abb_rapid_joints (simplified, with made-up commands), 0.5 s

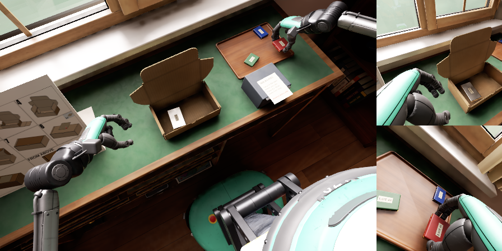R joints 38 58 -51 81 49 -41 27, 552 -389 827, -1 -1 -100, 100 -4 -1, 47, tips 15 15 124, 24 77 125, 6 77 125, -10 43 56, -22 42 51. L joints -9 59 4 113 84 -52 11, 428 265 945, -9 -52 -85, -99 17 0, 33, tips 15 -22 124, 24 -71 125, 6 -71 125, -10 -40 66, -21 -40 59. Torso joints 327. Base. Camera 176 174 1476, 34 -12 -93, -45 -89 -5
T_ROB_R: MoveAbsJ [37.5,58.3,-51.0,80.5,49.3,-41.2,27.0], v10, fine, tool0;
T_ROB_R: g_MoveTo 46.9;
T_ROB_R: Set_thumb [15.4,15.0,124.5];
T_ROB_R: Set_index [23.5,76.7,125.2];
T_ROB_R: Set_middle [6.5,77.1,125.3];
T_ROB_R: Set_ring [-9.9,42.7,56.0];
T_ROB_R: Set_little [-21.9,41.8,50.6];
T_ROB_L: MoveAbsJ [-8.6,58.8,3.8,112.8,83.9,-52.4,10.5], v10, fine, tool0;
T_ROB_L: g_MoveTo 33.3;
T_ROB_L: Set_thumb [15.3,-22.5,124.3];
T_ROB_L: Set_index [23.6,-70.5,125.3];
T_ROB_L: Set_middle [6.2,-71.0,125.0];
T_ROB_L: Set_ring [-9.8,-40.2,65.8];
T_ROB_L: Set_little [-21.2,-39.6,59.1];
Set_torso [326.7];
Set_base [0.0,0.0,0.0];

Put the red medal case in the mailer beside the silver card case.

T_ROB_R: MoveAbsJ [37.3,66.5,-48.6,95.7,52.7,-47.2,27.9], v150, fine, tool0;
T_ROB_R: g_MoveTo 31.9;
T_ROB_R: Set_thumb [17.0,33.1,121.5];
T_ROB_R: Set_index [22.7,67.5,124.4];
T_ROB_R: Set_middle [6.3,68.0,123.3];
T_ROB_R: Set_ring [-10.0,42.6,56.0];
T_ROB_R: Set_little [-21.6,41.9,50.5];
T_ROB_L: MoveAbsJ [-8.7,58.8,3.8,112.8,83.9,-52.4,10.5], v10, fine, tool0;
T_ROB_L: g_MoveTo 33.2;
T_ROB_L: Set_thumb [15.1,-22.6,124.3];
T_ROB_L: Set_index [23.8,-70.8,125.2];
T_ROB_L: Set_middle [6.1,-70.8,124.7];
T_ROB_L: Set_ring [-9.8,-40.4,65.8];
T_ROB_L: Set_little [-21.0,-39.7,58.7];
Set_base [0.0,-0.1,0.0];
